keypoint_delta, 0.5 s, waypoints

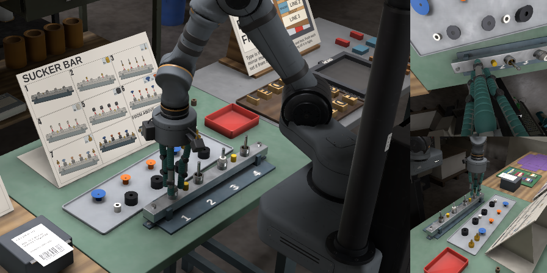R -29 964 1318, 0 100 0, 16 0 99, 25. Camera 1046, 3 53 85, 100 -5 0

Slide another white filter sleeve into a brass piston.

R495468499500500496501500505
